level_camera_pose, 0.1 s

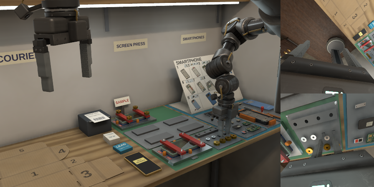R 341 511 1090, 0 100 0, 83 0 55, 30. L -150 132 560, 0 100 0, 44 0 90, 110. Base. Camera 1391, -1 29 96, 100 3 0
R585628522500600500583500555030 L462533390500600500544500590110 B500500500

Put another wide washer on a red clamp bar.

R585631523500600500583500555030
